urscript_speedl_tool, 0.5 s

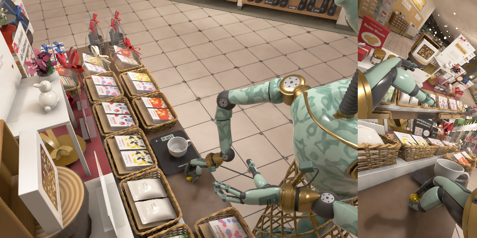R 24 1033 711, -37 85 -38, -72 0 69, 6, tips 12 27 104, 13 55 105, 5 37 57. L 116 583 413, -50 14 85, 84 -17 52, 81, tips 13 10 103, 18 -89 104, 3 -89 105. Camera 1046, -1 70 72, 100 2 0

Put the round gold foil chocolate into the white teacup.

speedl(in_tool([0.061, 0.004, -0.101, -0.01, -0.11, 0.01]), a=5) # right
rq_move(255) # right
set_thumb([0.000, 0.000, 0.000]) # right
set_index([0.000, 0.000, 0.000]) # right
set_middle([0.000, 0.000, -0.006]) # right
speedl(in_tool([0.000, 0.000, 0.000, 0.00, 0.00, 0.00]), a=5) # left
rq_move(0) # left
set_thumb([0.000, 0.000, 0.000]) # left
set_index([0.000, 0.000, 0.000]) # left
set_middle([0.000, 0.000, 0.000]) # left
